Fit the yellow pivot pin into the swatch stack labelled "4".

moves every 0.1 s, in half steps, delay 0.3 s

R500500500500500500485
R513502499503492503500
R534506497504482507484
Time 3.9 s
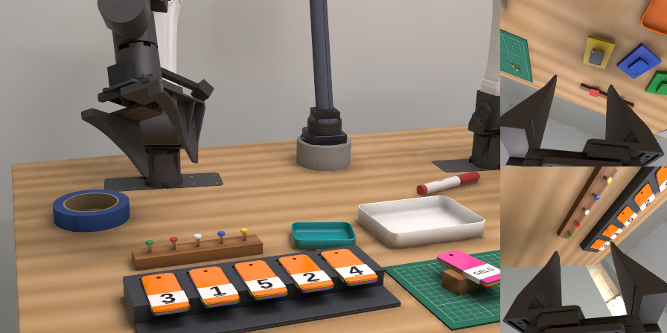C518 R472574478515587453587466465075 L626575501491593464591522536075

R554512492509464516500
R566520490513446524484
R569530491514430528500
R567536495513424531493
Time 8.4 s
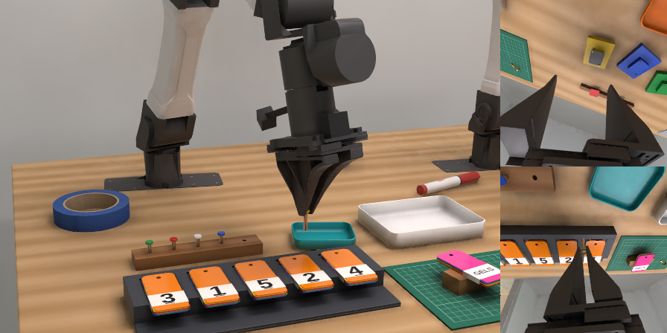C518 R516584463514597482584498555009 L626575501491593464591522536075

R515512490
R509506495
hold
hold
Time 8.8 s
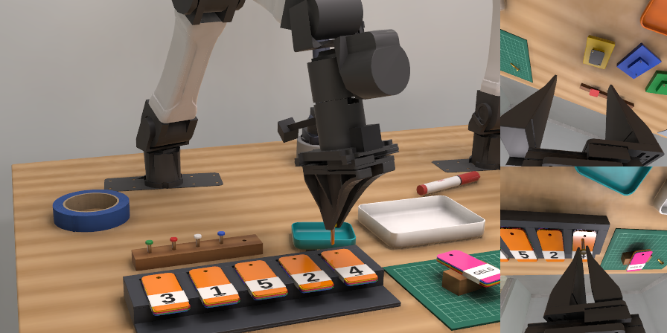C518 R523587459514597482582499558009 L626575501491593464591522536075

R501508502
R503512503
R504514502
R504510502501498502500
R503508500
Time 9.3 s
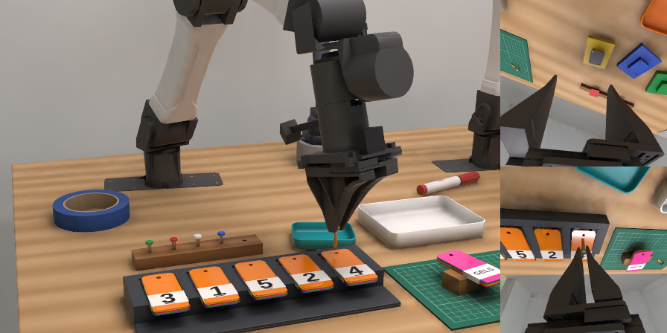C518 R524587458514597482582498558009 L626575501491593464591522536075

hold
hold
hold
R503504497
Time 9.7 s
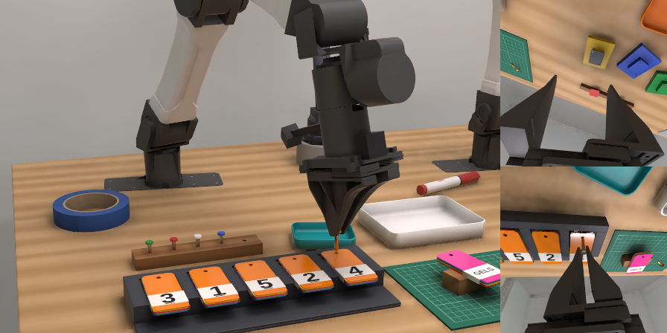C518 R524588458514597483581498558009 L626575501491593464591522536075

R505506496
R505508496
R503510497
R503516503
R498524504
R495530507501500502500
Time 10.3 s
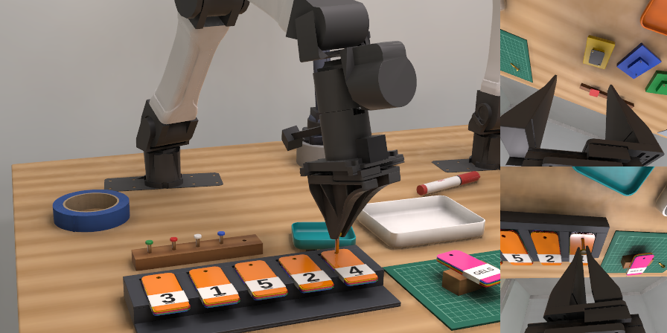C518 R524589458514598483581498558009 L626575501491593464591522536075

R495528507
R497520508
R497514508503498503500
hold
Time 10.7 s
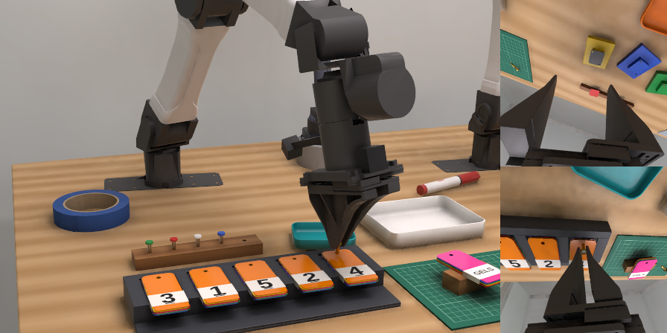C518 R524593458514597482582499558009 L626575501491593464591522536075

hold
R498506504501500502505
R498502501500500500508
R498502501
R501500502
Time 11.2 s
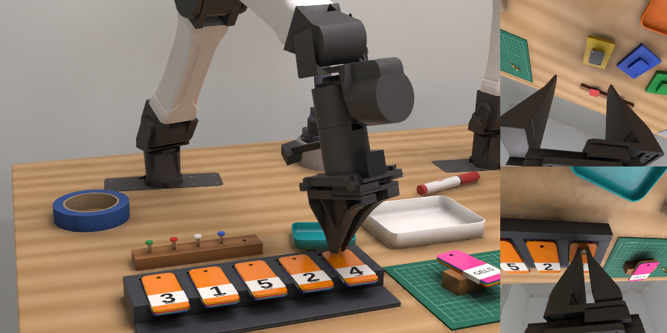C518 R524594458515597482581499558009 L626575501491593464591522536075

R499492498
R502480499
R506478495
R508484493
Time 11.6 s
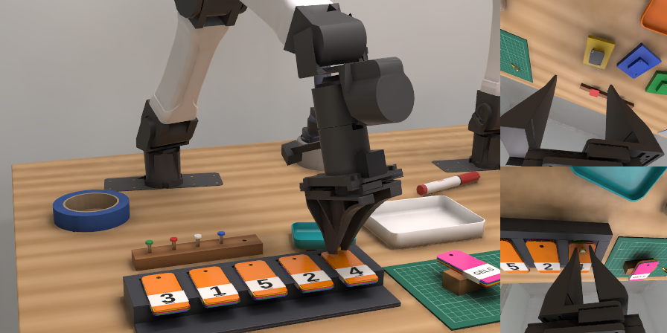C518 R524594458515597482581498558017 L626575501491593464591522536075

R503492495500500500483
R500500497
hold
hold
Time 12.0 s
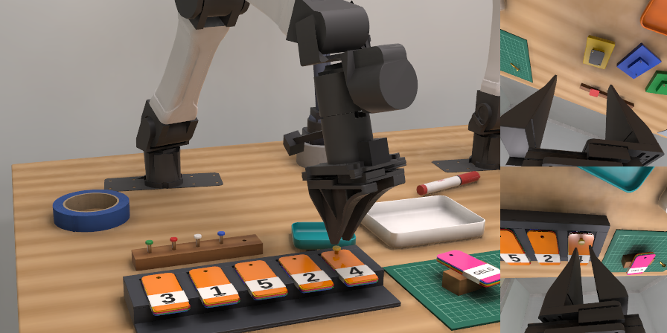C518 R525590457515597482581498558017 L626575501491593464591522536075

hold
R500512500
R498524501
R498532504503500503500
R497534508
R492530507505500503500
